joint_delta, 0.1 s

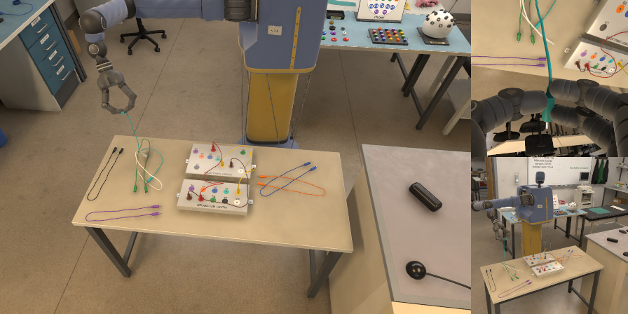R joints 111 99 -95 105 -76 15 -1, 606 -714 366, 46 29 -84, -24 95 20, 2, tips 0 -14 159, 15 9 161, -15 12 161. Torso joints 729. Base. Camera 1591 -227 1249, -64 -1 -77, -1 100 0

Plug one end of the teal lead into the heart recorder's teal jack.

R551546517493522554629499t500516490i500487492m500486492 T502 B500500500
